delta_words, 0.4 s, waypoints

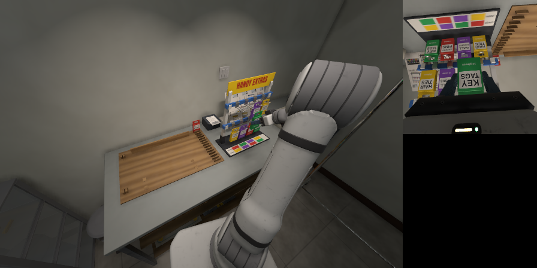R 315 445 615, -36 65 67, -88 0 -48, 57. Base. Head -14 41. Camera 715, 0 66 75, 100 0 0

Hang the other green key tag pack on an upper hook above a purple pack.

R left 2 away 46 tipaway 0 close 3 B500500500 E500500
